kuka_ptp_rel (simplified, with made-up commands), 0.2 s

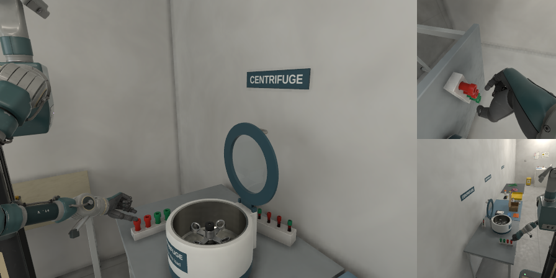R joints -35 37 -25 117 -15 -8 -39, 318 -112 106, 82 -13 -56, 15 99 -1, 24, tips 15 19 124, 15 74 125, 6 44 74, -10 40 66, -22 39 59. Torso joints 875. Base. Camera 189 -966 605, 46 85 -25, 88 -48 -3

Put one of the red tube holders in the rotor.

PTP_REL {A1 0.43, A2 -0.41, A3 -0.34, A4 -0.54, A5 -0.12, A6 0.06, A7 -0.12}
GRIP(24.2)
